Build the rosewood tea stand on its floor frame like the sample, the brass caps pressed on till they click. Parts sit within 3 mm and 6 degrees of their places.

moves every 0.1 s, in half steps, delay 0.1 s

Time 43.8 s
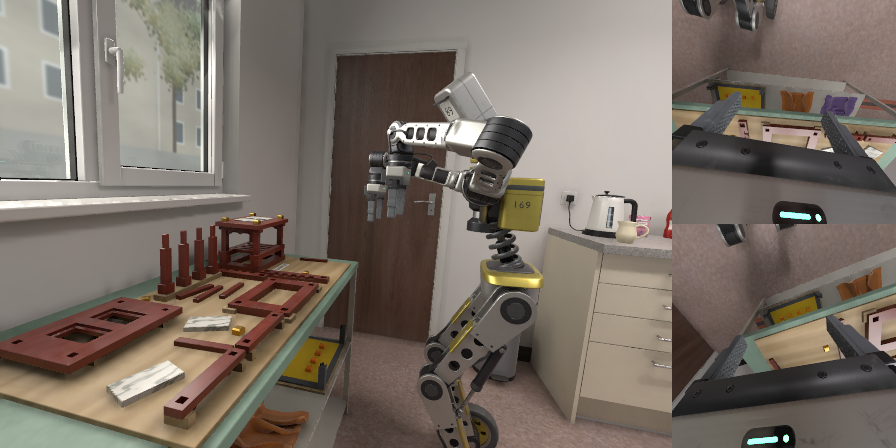C507 R539532544500600500463500407110e579479604 L543520468500600500463500407110e579477407

hold
B500500498
B500500494
B500500487
B500500480
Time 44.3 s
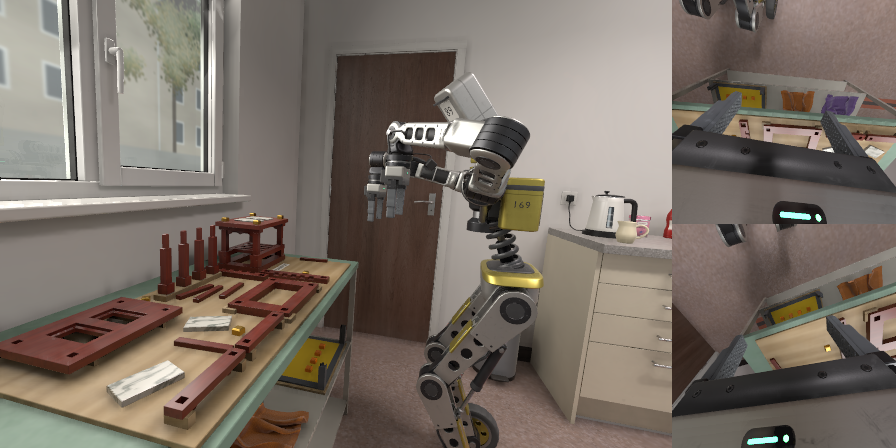C507 R540532545500600500462500407110e580479605 L543520469500600500462500407110e578477407

B500500473
L499500502 B500500467
B500500461
R501500503 B500500455
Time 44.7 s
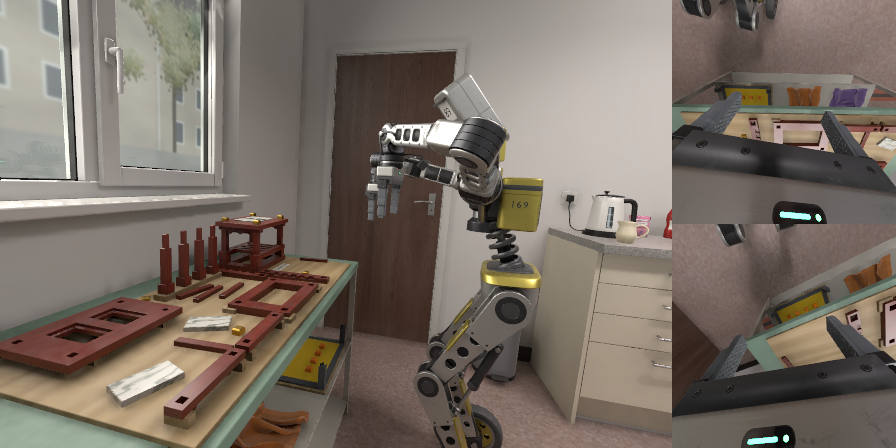C507 R542532554500600500454500411110e586479609 L539520478500600500454500411110e569477412

B500500449
B500500443
B500500438
B500500434
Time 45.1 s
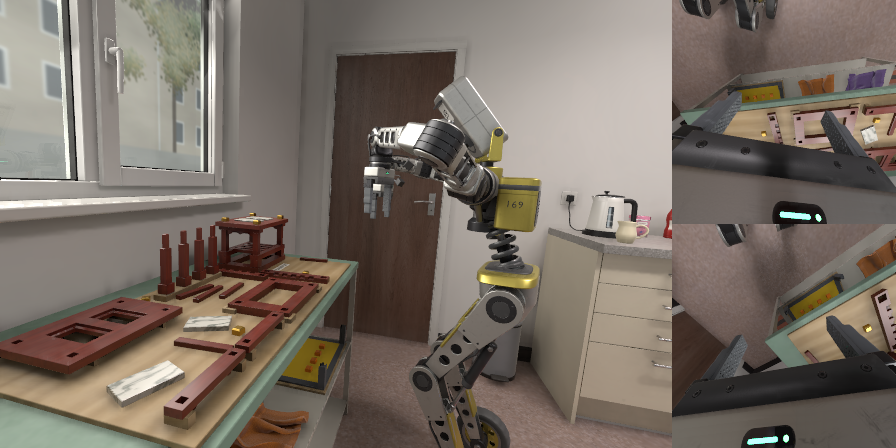C507 R549532568500600500441500419110e600479616 L533520494500600500441500419110e554477423

B500500430
B500500427
L501500503 B500500423
B500500420
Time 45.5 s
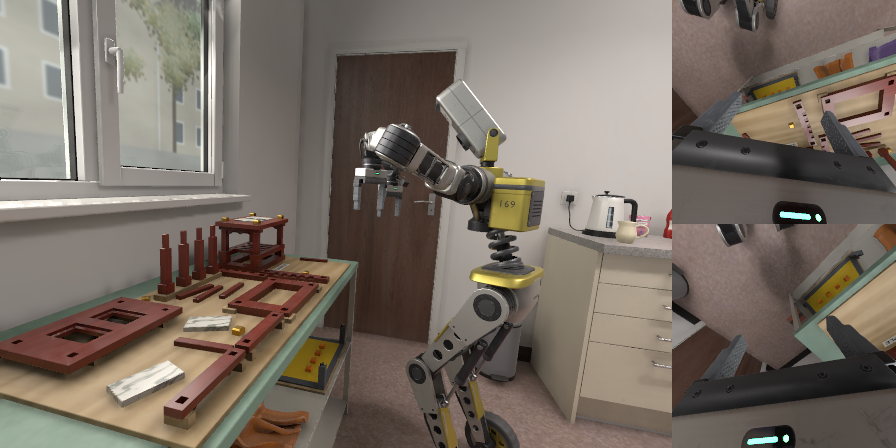C507 R561532586500600500425500434110e621479622 L530520517500600500425500433110e536477442

B500500418
B500500416
B500500414
R502500501 B500500414
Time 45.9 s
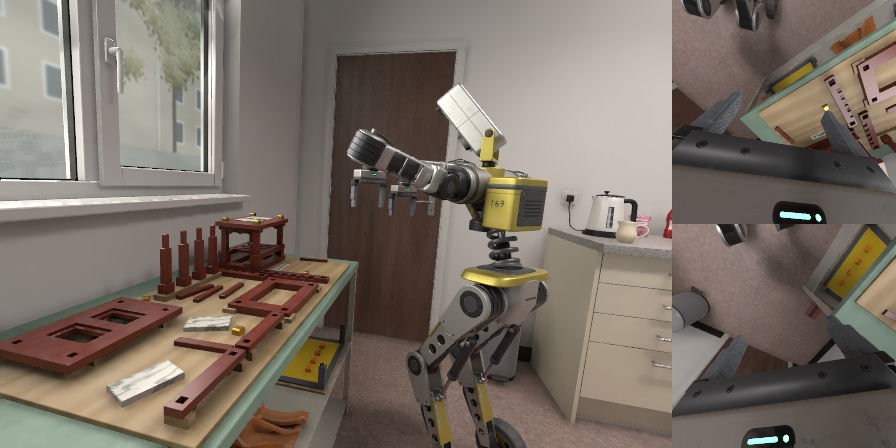C507 R579532603500600500411500454110e646479623 L532520543500600500411500454110e520476470

B500500414
B500500414
B500500414
B500500416
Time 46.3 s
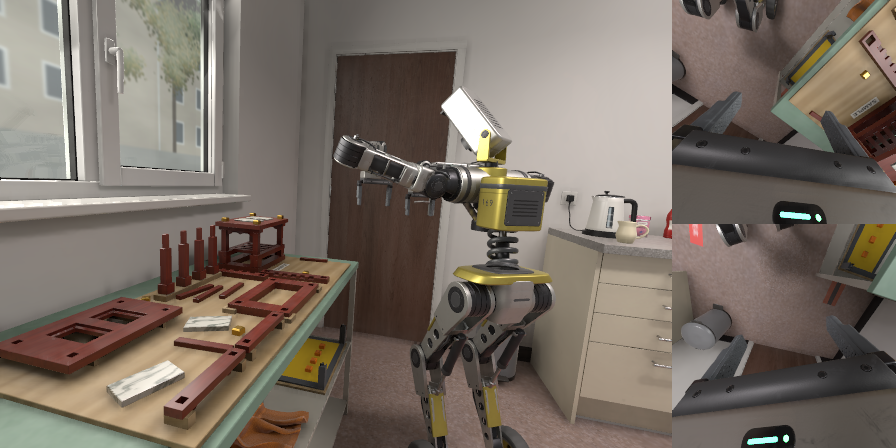C507 R602532615500600500402500478110e672479617 L542520569500600500402500478110e511476501

B500500418
B500500420
B500500423
B500500426
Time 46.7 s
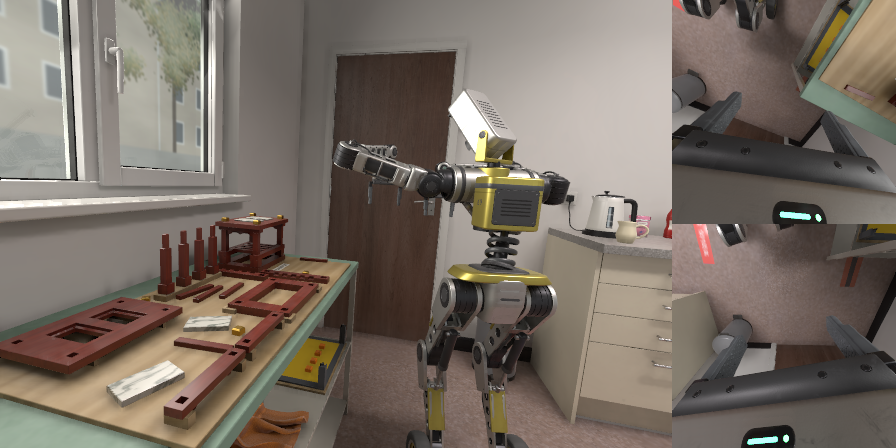C507 R626532621500600500400500502110e694479606 L556520591500600500400500502110e510476533

B500500430
B500500435
B500500440
R498500499 L498500499 B500500444
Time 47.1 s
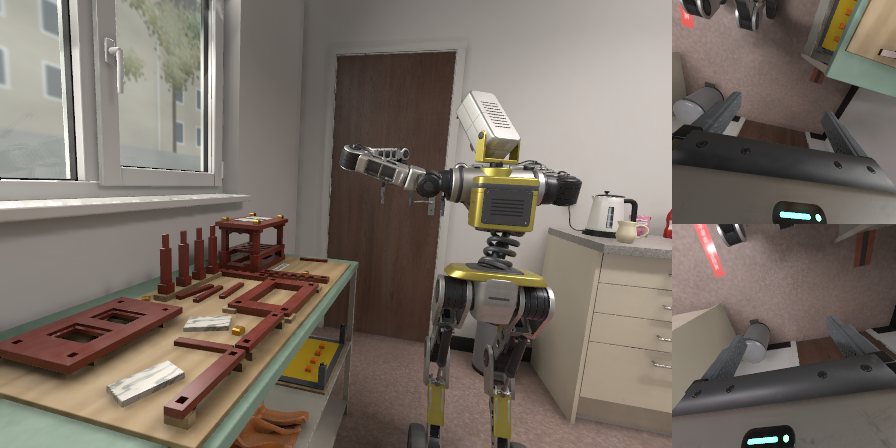C507 R647532621500600500403500523110e711479592 L572520606500600500403500522110e516476559

B500500449
B500500455
R499500502 B500500461
B500500467
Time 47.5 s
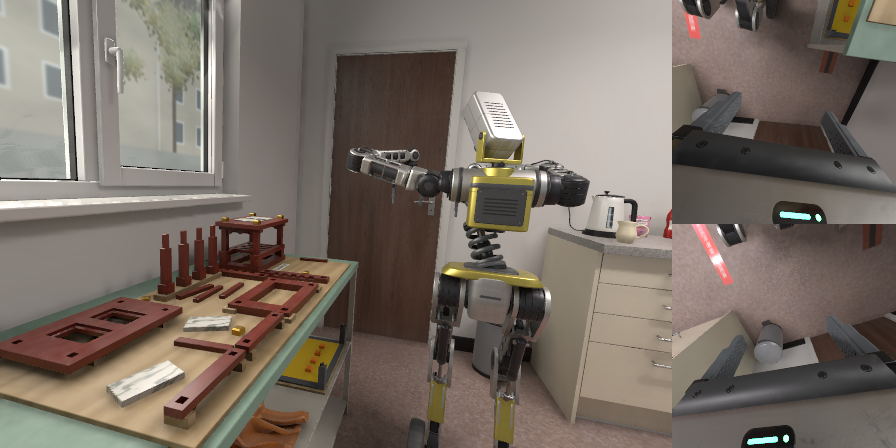C507 R661532619500600500407500537110e721479580 L585520615500600500407500536110e523476578

B500500474
B500500481
R498500499 L498500499 B500500487
B500500493
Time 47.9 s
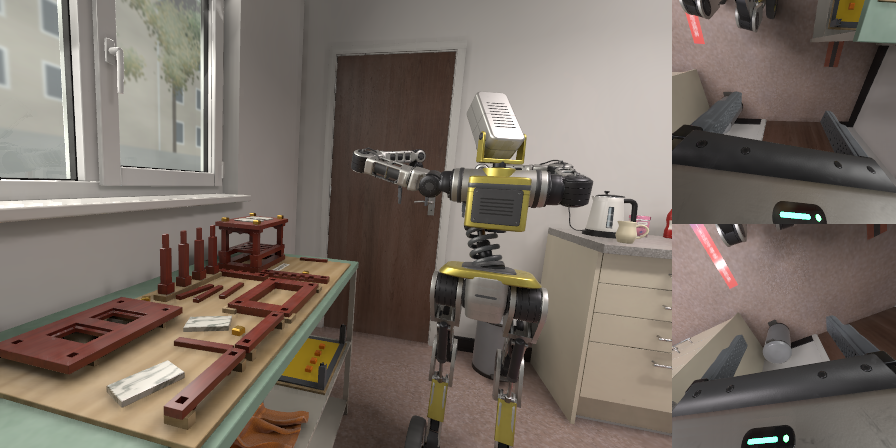C507 R668532617500600500410500543110e725479573 L592520618500600500410500543110e528476587

B497500498
B491500501
B482500501
B472500500
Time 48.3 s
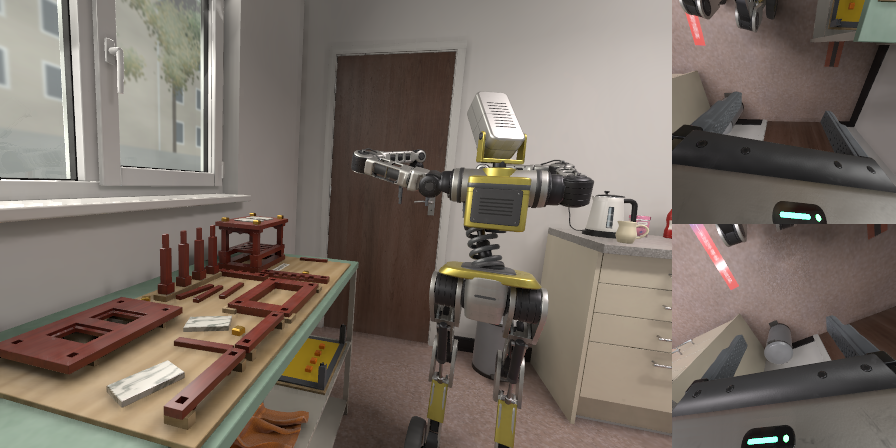C507 R668532615500600500410500544110e725479571 L592521617500600500410500544110e528477587

B464500499
B456500499
B450500499
B444500499
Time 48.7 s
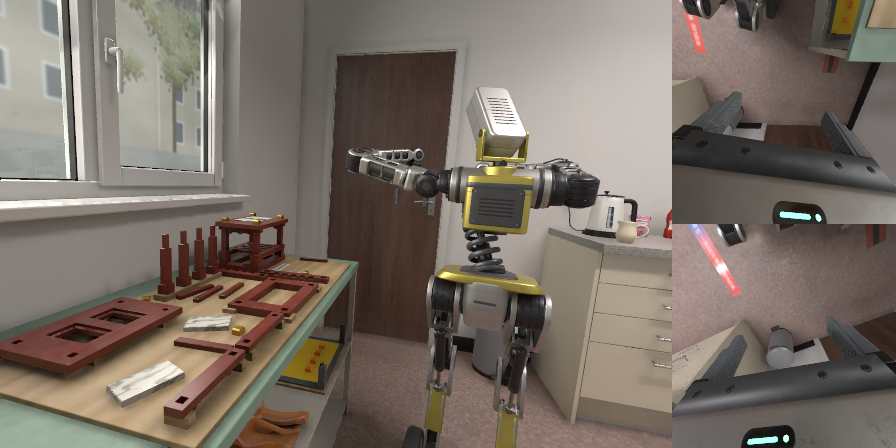C507 R661532600500600500410500544110e719479558 L585521602500600500410500544110e522477574

B439500499
B434500499
B431500500
B429500500
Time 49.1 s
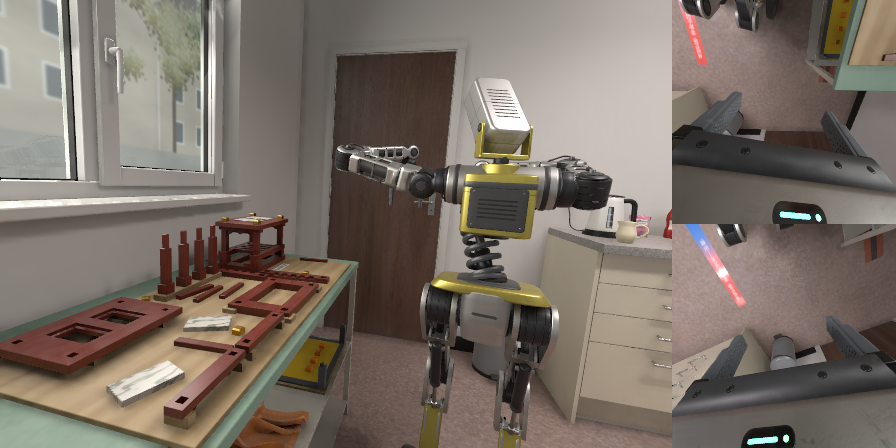C507 R649532576500600500410500544110e708479535 L573520578500600500410500544110e510477551

B429500499
B429500499
B431500499
B433500499
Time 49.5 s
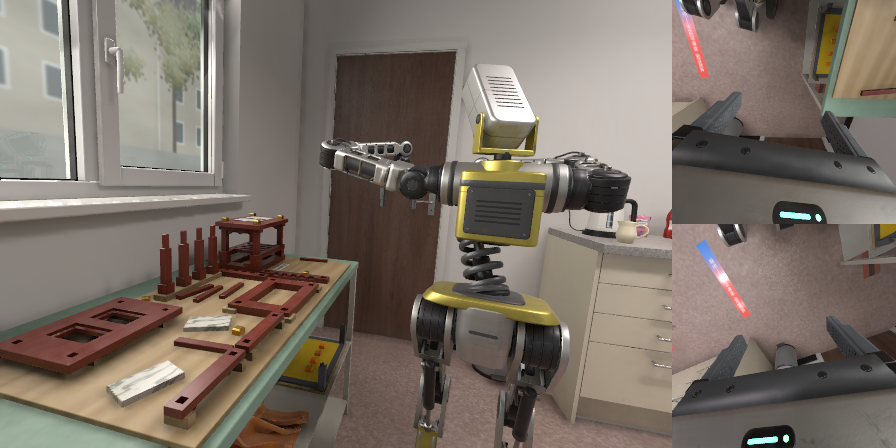C507 R636532548500600500410500544110e694479507 L560520551500600500410500544110e497477524

B437500499
B441500500
B447500500
B453500499
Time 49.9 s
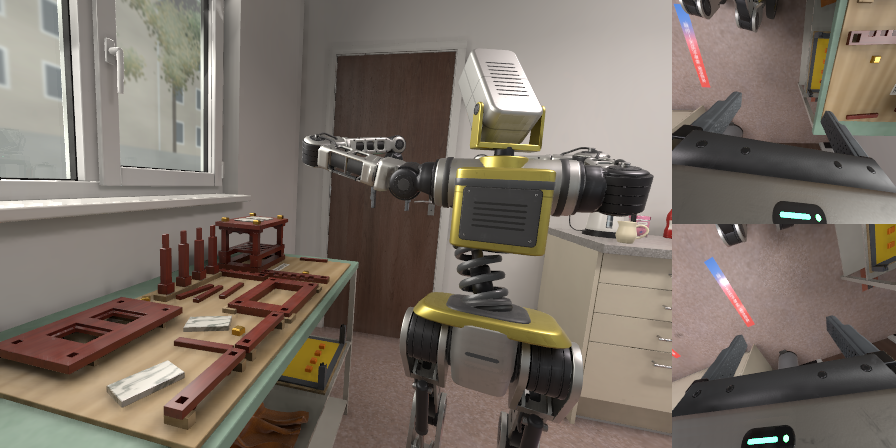C507 R624532524500600500410500544110e682479482 L548520527500600500410500544110e485477499

B460500499
B468500500
B477500500
B486500500
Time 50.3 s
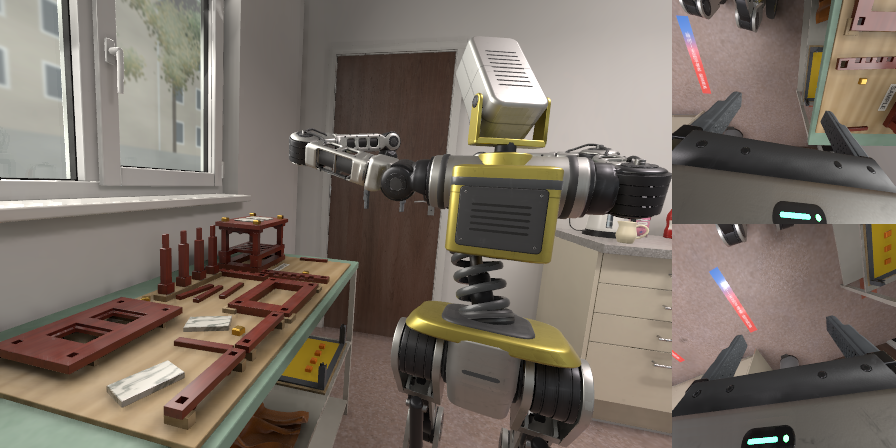C507 R617532510500600500410500545110e675479466 L541520512500600500410500544110e477477484

hold
B499500505
B500500515
B500500526
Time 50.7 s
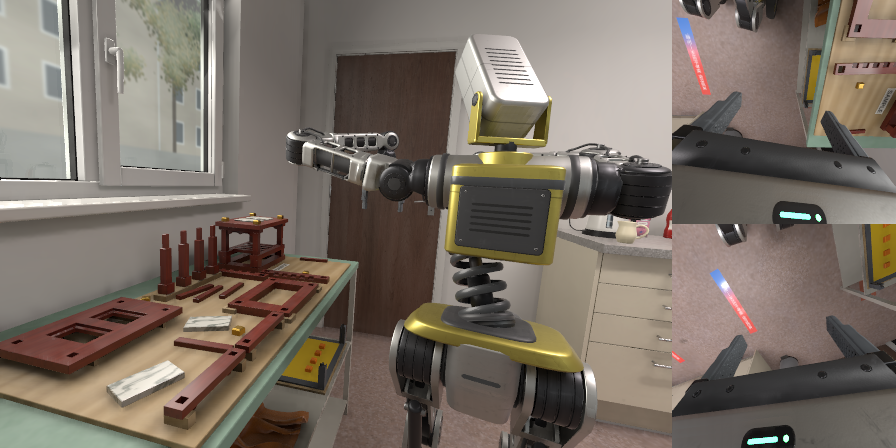C507 R616532508500600500410500544110e673479463 L540520510500600500410500544110e475477480

L497500498 B500500537
R497500501 B500500546
B500500555
B500500563
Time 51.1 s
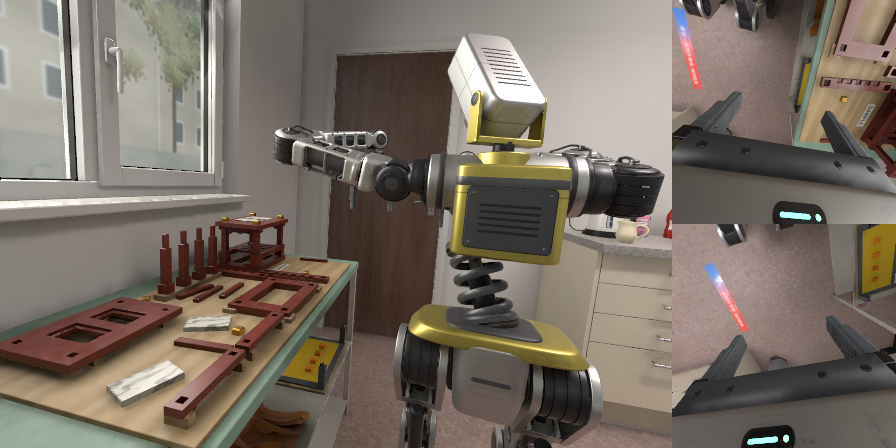C507 R604532511500600500406500533110e667479472 L528520504500600500406500533110e469478469

L498500499 B500500569
B499500574
B500500578
R498500499 B500500580
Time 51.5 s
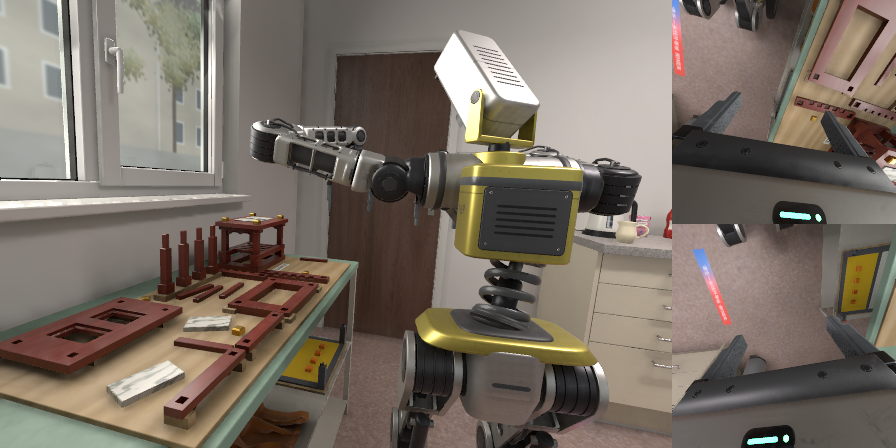C507 R583532513500600500401500512110e653479487 L510520490500600500401500512110e460478444

B500500581
B500500580
B500500577
B500500573
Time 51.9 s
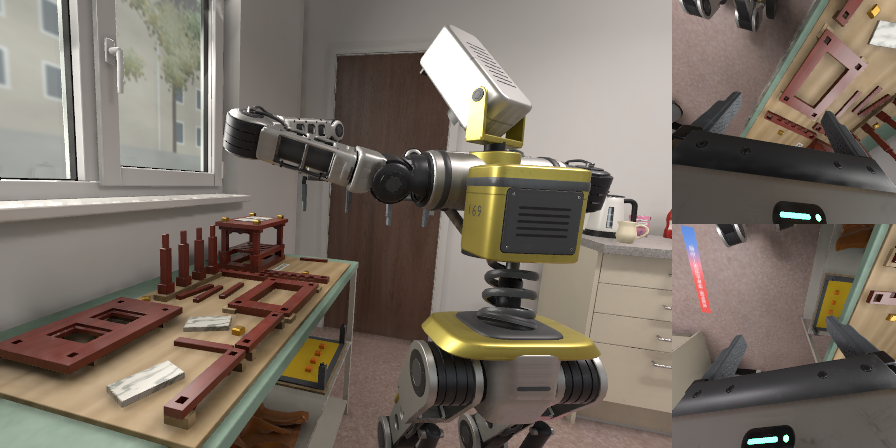C507 R558532509500600500401500489110e633479502 L493520470500600500401500488110e456478414

B500500568
B500500562
B500500554
R502500501 B500500544
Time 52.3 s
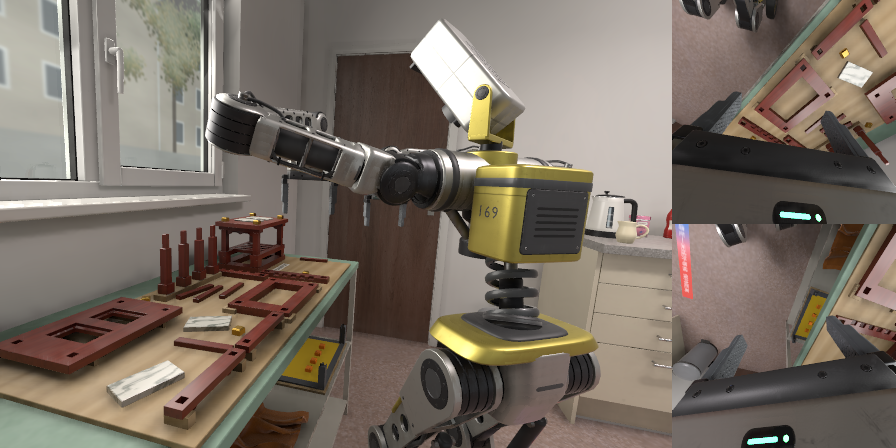C507 R540532502500600500405500469110e614479510 L484520451500600500405500469110e458478387

B500500534
L501500503 B500500524
B500500514
R501500503
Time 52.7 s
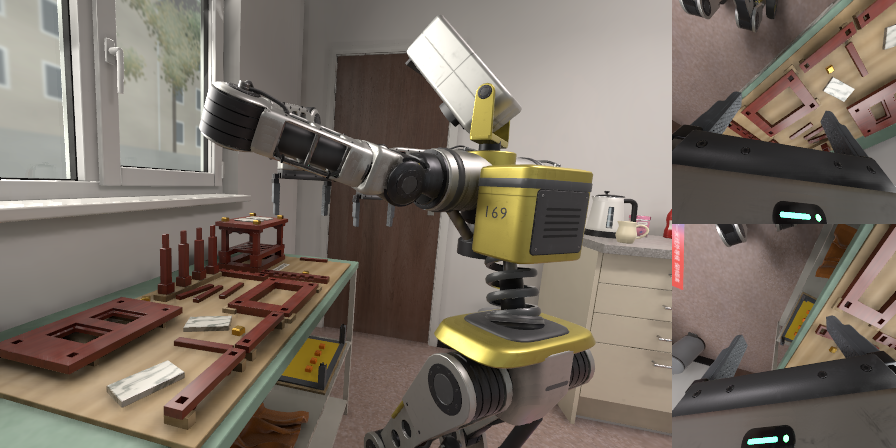C507 R532532498500600500408500460110e603479512 L481521442500600500408500460110e462478374

B501500500
R502500501 B503500499
B504500500
B505500500
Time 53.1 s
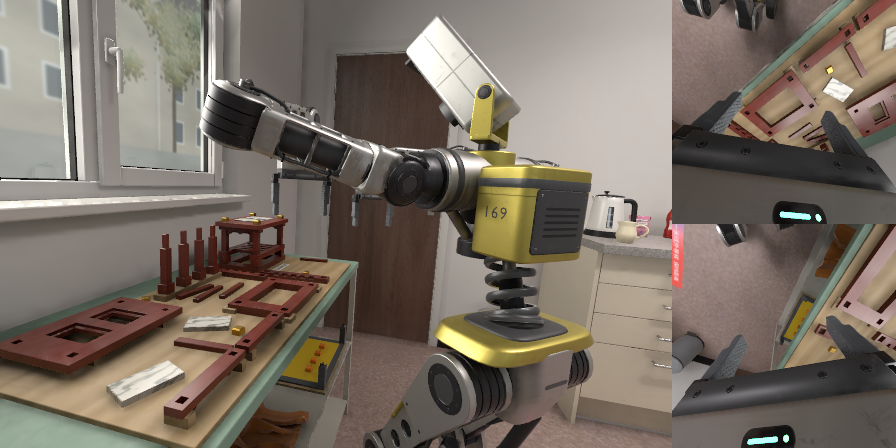C507 R531532499500600500408500460110e602479513 L480520442500600500408500460110e462478373

B506500500
B507500500
B508500500
B509500500
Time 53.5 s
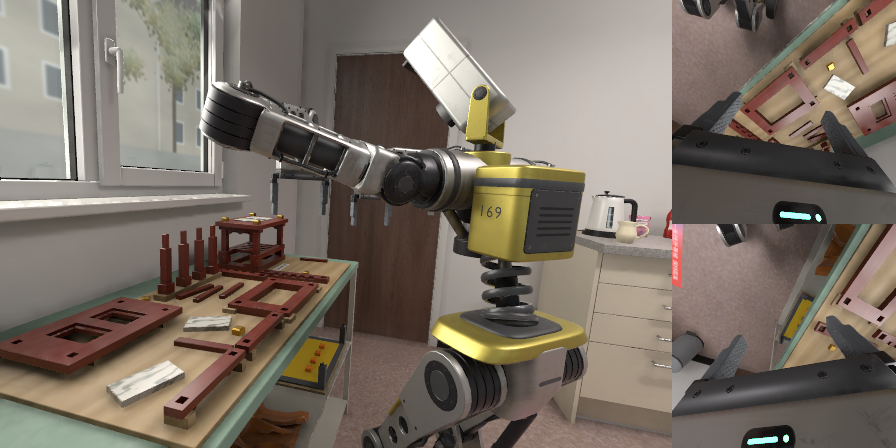C507 R530532501500600500408500460110e601479515 L479520445500600500408500460110e461477376

B510500500
B510500500
B510500500
B510500500
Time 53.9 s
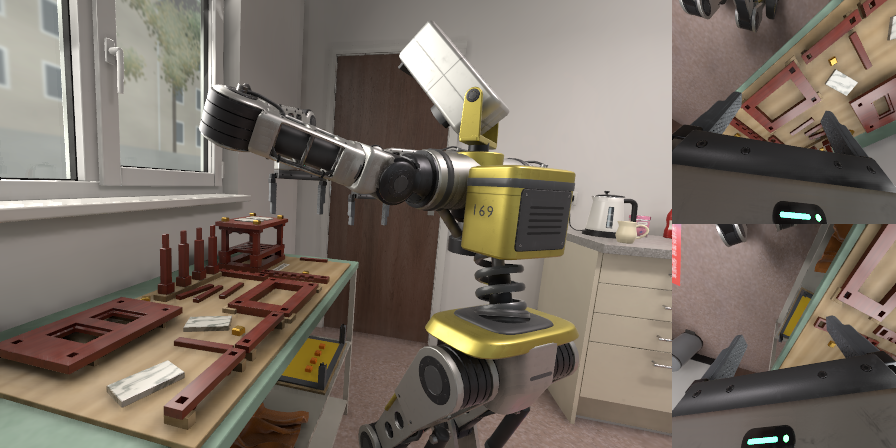C507 R529532505500600500408500460110e600479519 L478521449500600500408500460110e459477379

B511500500
B511500500
B510500500
B510500500
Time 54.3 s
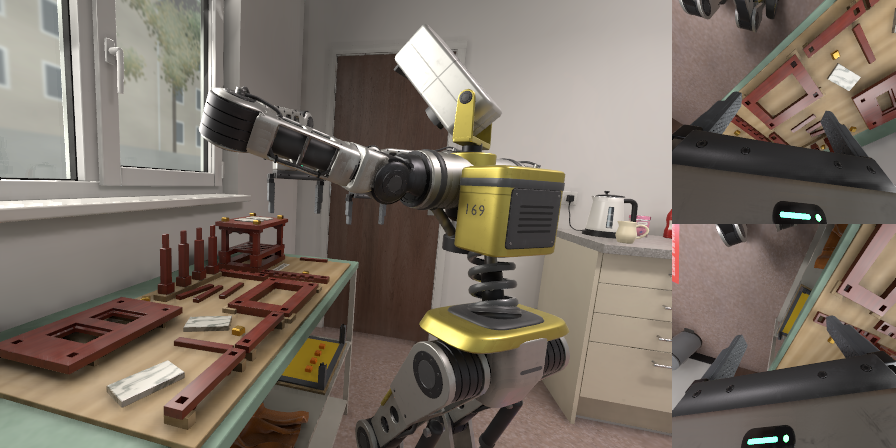C507 R527532509500600500408500460110e598479523 L476521453500600500408500460110e457477384

B509500500
B508500500
B507500500
B507500500
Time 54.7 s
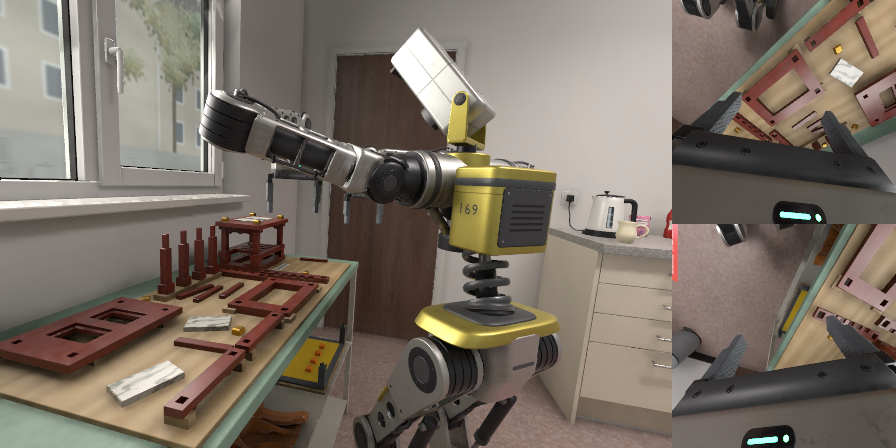C507 R525532513500600500408500460110e596479527 L474521456500600500408500460110e456477387

B506500500
B504500500
B503500500
hold
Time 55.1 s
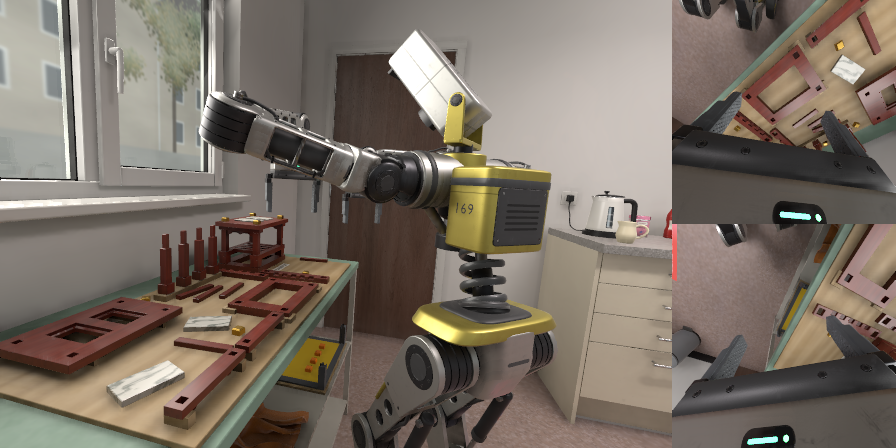C507 R525532515500600500408500460110e595479529 L473521458500600500408500460110e455477389

hold
hold
hold
B501500500
B502500500
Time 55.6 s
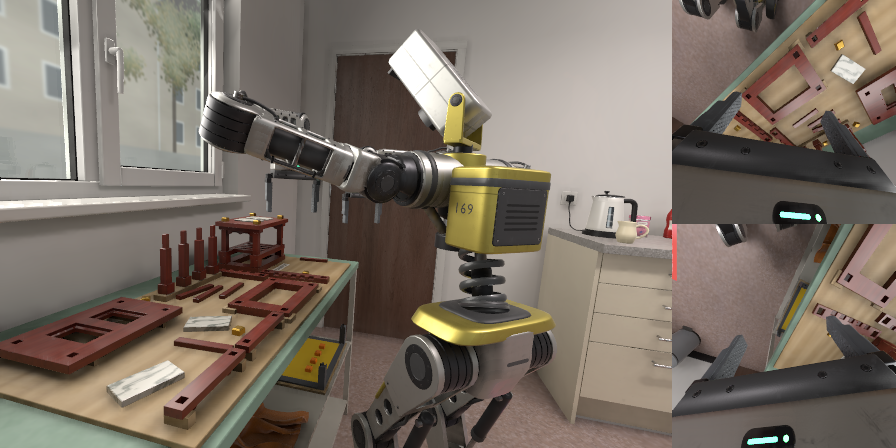C507 R524532515500600500408500460110e595479529 L473520458500600500408500460110e455477390

B502500500
B502500500
B503500500
B503500500
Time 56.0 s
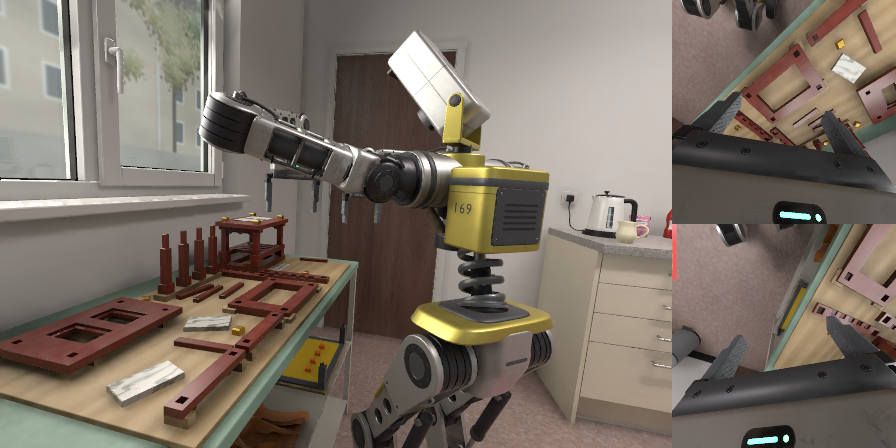C507 R524532516500600500408500460110e595479530 L473520459500600500408500460110e454477390

B503500500
B503500500
B504500500
B504500500
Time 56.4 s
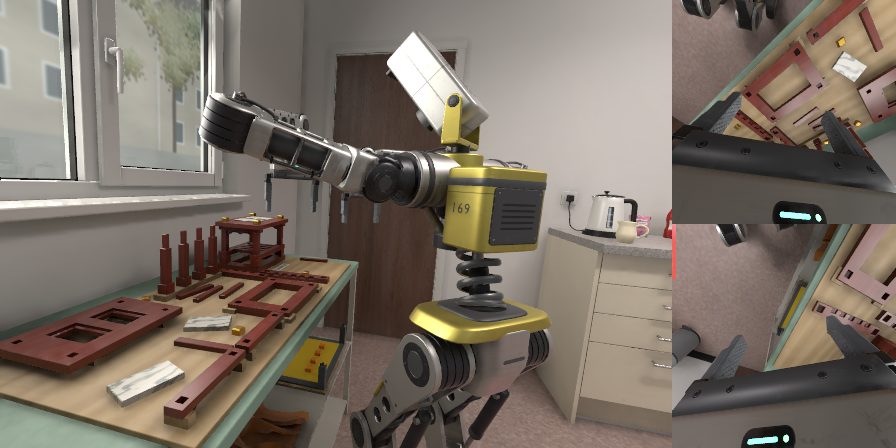C507 R524532517500600500408500460110e594479531 L473520460500600500408500460110e454477392

B505500500
B505500500
B505500500
B504500500
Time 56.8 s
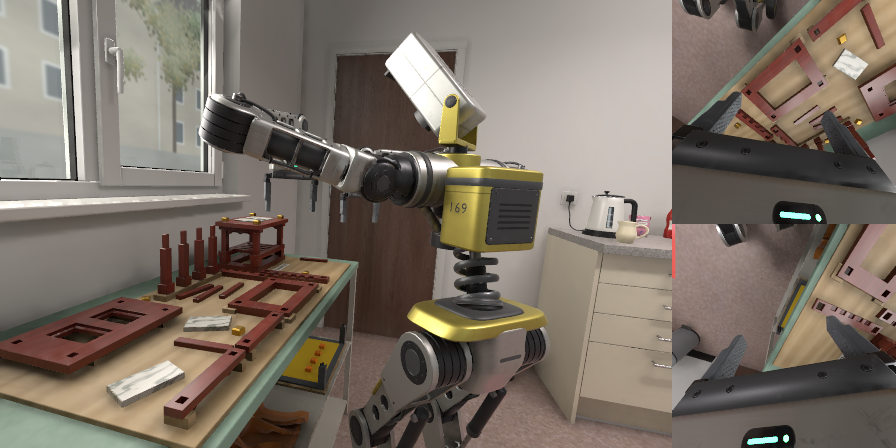C507 R523532519500600500408500460110e594479533 L472520462500600500408500460110e453477394

B505500500
B505500500
B505500500
B505500500
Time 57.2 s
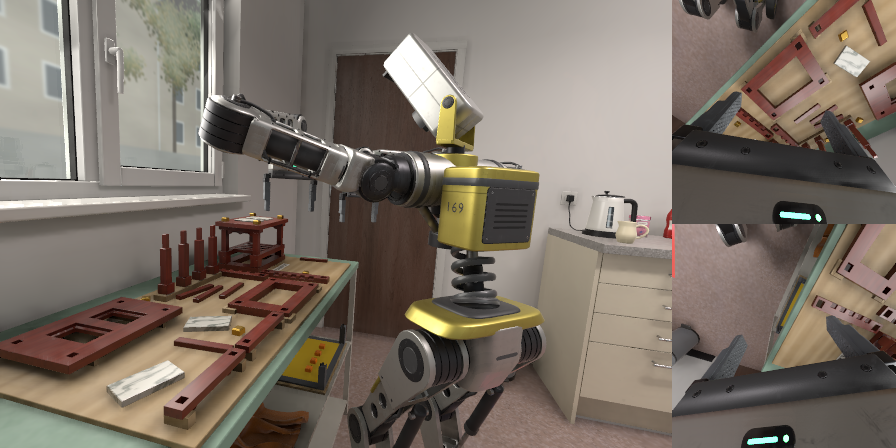C507 R522532521500600500408500460110e593479535 L471520464500600500408500460110e452477395

B506500500
B506500500
B506500500
B505500500
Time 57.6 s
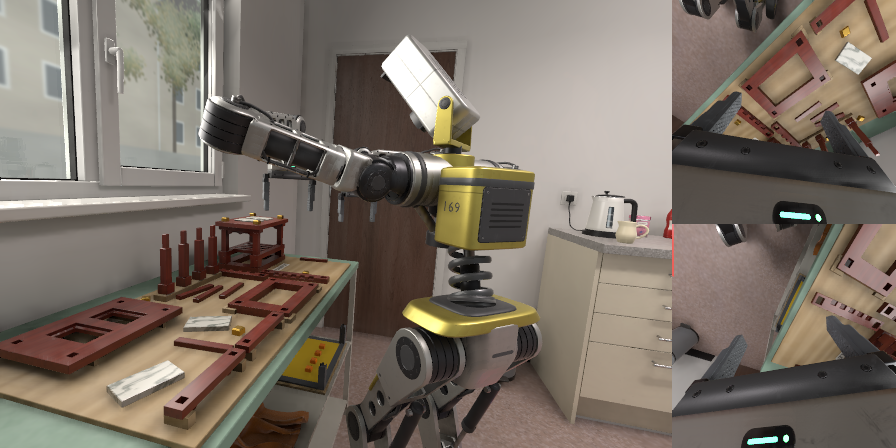C507 R521532523500600500408500460110e592479537 L470521466500600500408500460110e451477398

B505500500
B505500500
B506500500
B506500500
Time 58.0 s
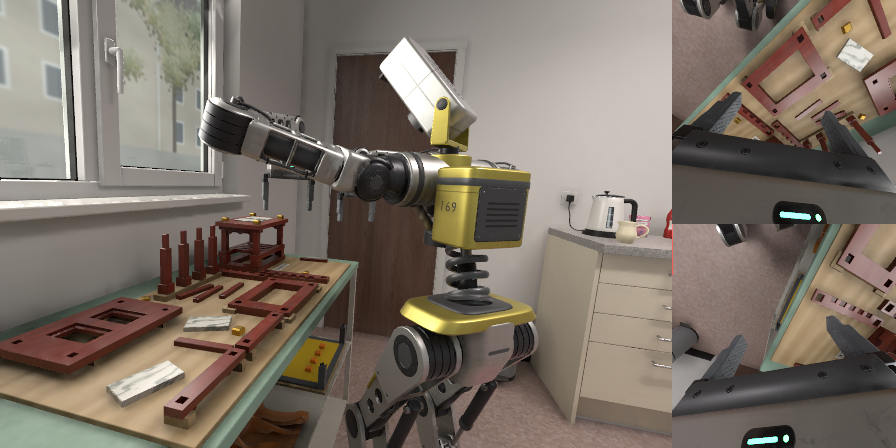C507 R520532525500600500408500460110e591479539 L469520468500600500408500460110e450477400

B505500500
B505500500
B505500500
B505500500
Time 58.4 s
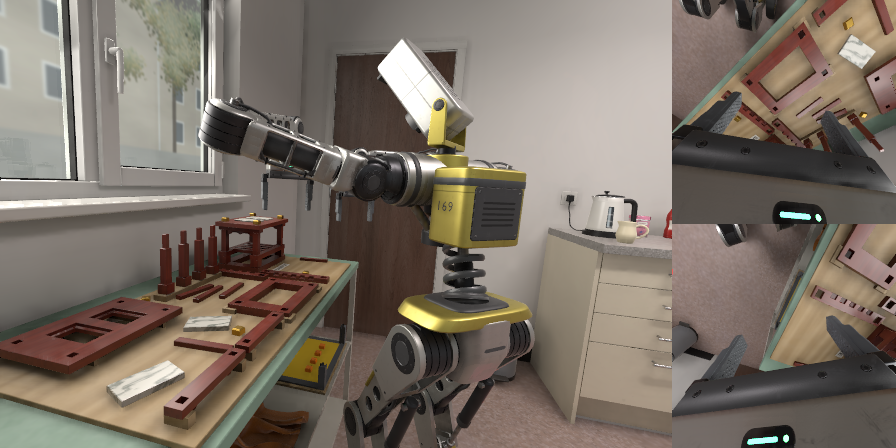C507 R519532527500600500408500460110e590479541 L468520470500600500408500460110e449477402

B504500500
B504500500
B504500500
B504500500
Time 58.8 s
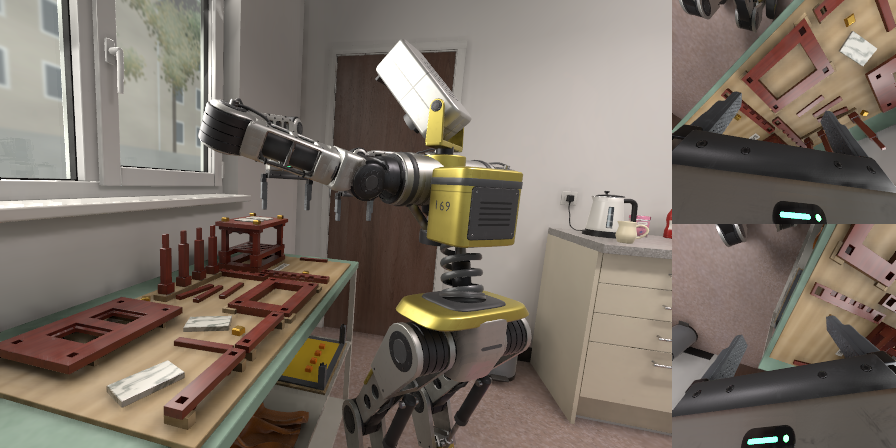C507 R518532529500600500408500460110e589479543 L467520472500600500408500460110e449477404

B503500500
B503500500
hold
B502500500
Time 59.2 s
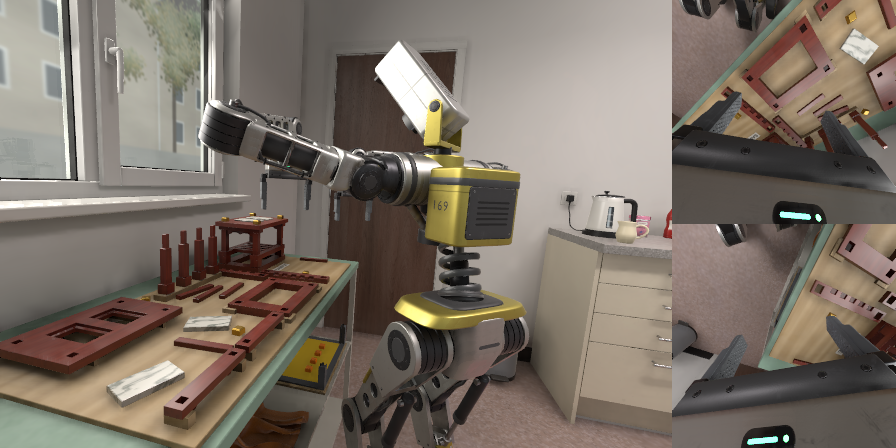C507 R518532530500600500408500460110e589479545 L467520473500600500408500460110e448477405

B502500500
hold
B501500500
hold
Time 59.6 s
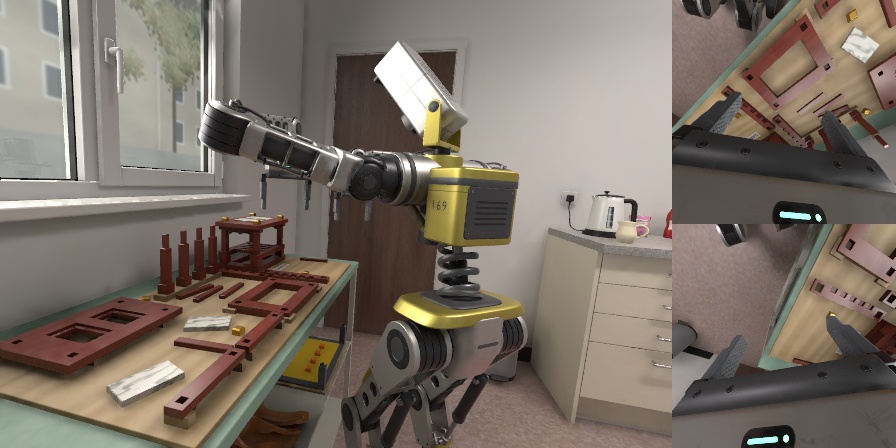C507 R518532531500600500408500460110e588479545 L466521474500600500408500460110e448477406

hold
B503500500
B510500500
B516500500
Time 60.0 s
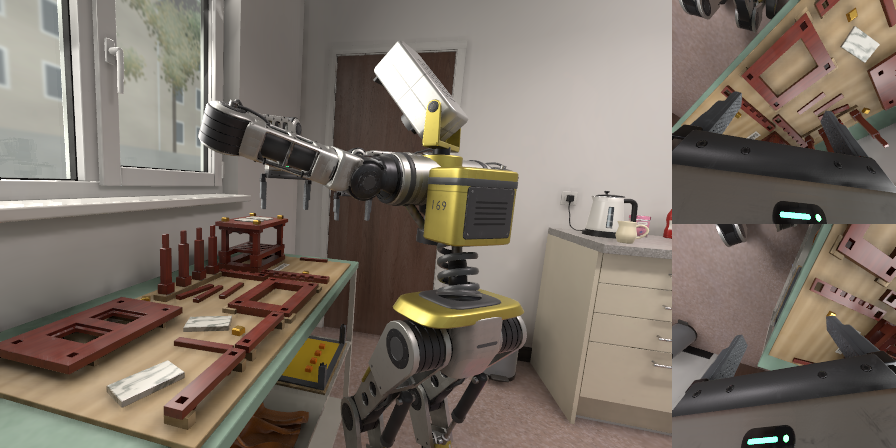C507 R517532531500600500408500460110e588479546 L466520475500600500408500460110e448477406

B514500500
hold
L502498497
hold
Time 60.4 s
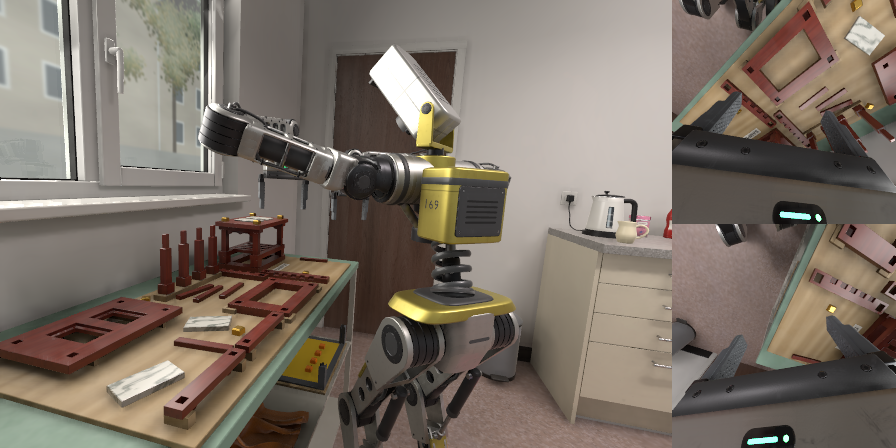C507 R515532536500600500408500460110e586479550 L464521479500600500408500460110e446477411

hold
hold
hold
hold
L497500501
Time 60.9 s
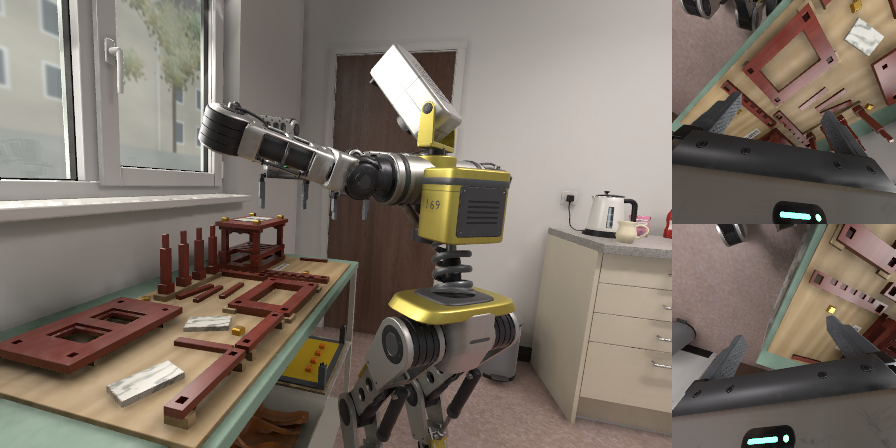C507 R515532535500600500408500460110e586479550 L464520479500600500408500460110e446477410

L491498504503498499500
L482496508505496498500
L471494511506496497500e497516496
L462494515509496496500e500512496
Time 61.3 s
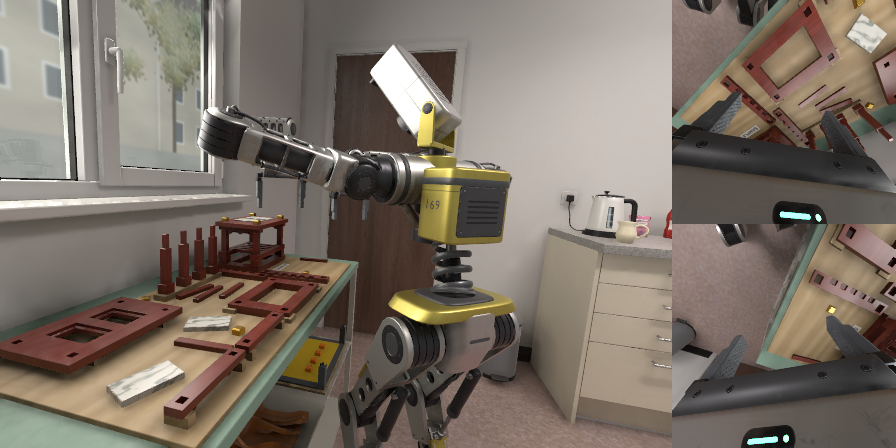C507 R515532536500600500408500460110e586479550 L462520480501600502409502459110e445479410

L453494519510494494500e496524495
L444496519512492495500e494534499
L435498519512492495500e493536505
L429502520512494495500e492536507
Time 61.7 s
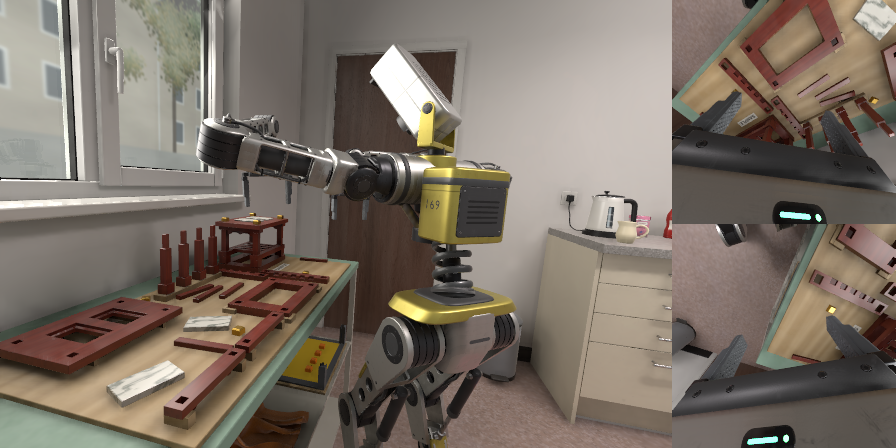C507 R515532536500600500408500460110e586479550 L449519485505599512412510454110e444486410

L426506518510494494500e489538512
L425512520508496493500
L424516522507498495500
Re501500498 L426522523505498496500e487532532
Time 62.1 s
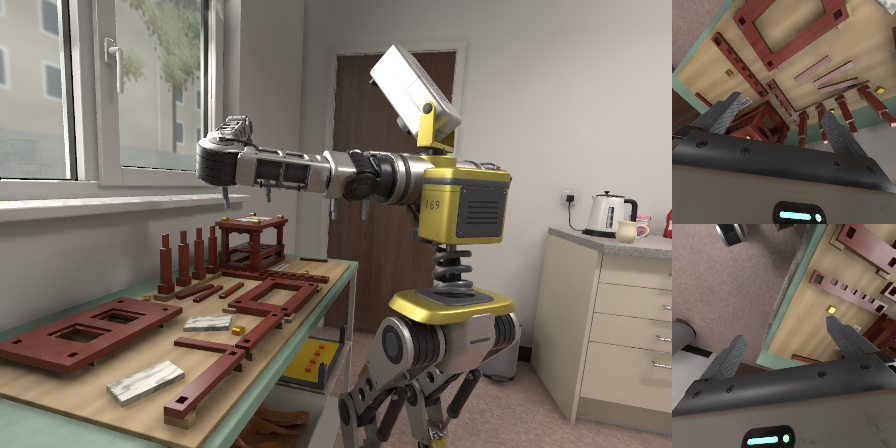C507 R515532535500600500408500460110e586479550 L435520489510598518414517453110e442493412

L427524524504500497500e488522534
L426524525501502498500e486518542
L433526527498504499500e486514550
L441520524495506502500e489510553
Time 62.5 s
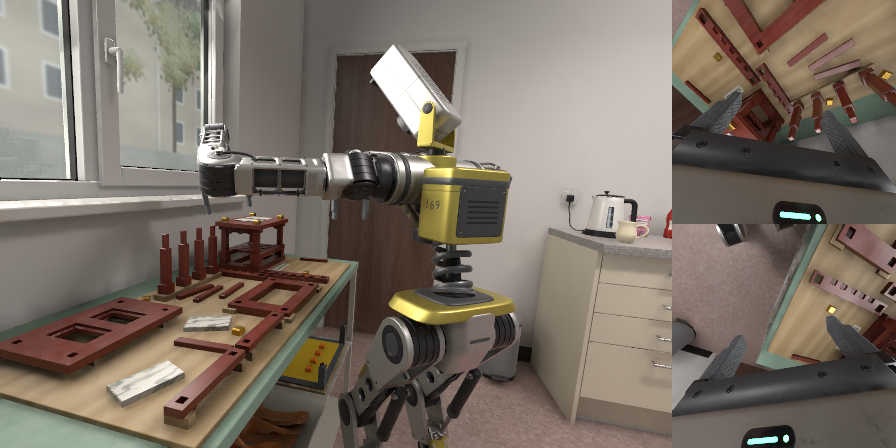C507 R515532536500600500408500460110e586479550 L420525494513597519414520454110e440499421

L446514523493506505500e489504556
L450510520492506507500e491490550
L452504517492506507500e493486549
L455496514491506509500e494482547
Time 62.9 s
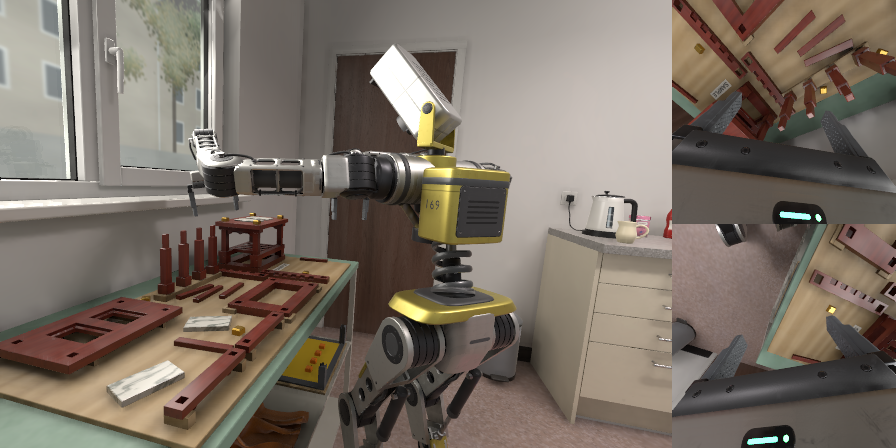C507 R515532536500600500408500460110e586479550 L409528499511599513411515457110e438499432

L460490510488506509500e496478544
Re498498499 L463484505488504509500e500476537
L468482500491502509500e501476531
L473482499493502508500e501476523
